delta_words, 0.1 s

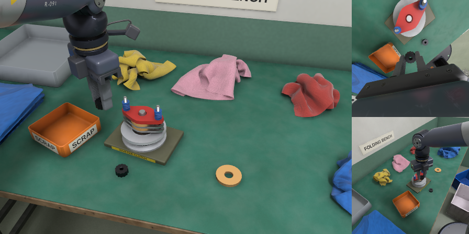R -159 397 533, 1 100 0, 69 -1 -72, 28. Camera 559, 0 64 77, 100 0 0

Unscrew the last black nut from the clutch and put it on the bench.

R left 22 down 25 near 35 cw 9 close 28
